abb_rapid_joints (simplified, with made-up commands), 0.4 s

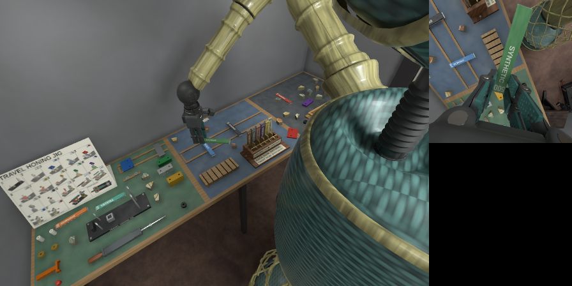R joints 133 30 32 119 114 49 -144, 632 -168 300, -2 -1 -100, -41 91 0, 24. Torso joints 826. Base. Camera 122 325 954, 46 -54 -71, -82 -56 -11
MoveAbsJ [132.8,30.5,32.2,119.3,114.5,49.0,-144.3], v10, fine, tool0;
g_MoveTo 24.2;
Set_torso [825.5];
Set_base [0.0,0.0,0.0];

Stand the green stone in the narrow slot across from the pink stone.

MoveAbsJ [132.7,30.3,32.3,119.1,114.6,49.2,-144.3], v500, fine, tool0;
g_MoveTo 16.3;
Set_base [-75.0,7.1,-11.3];
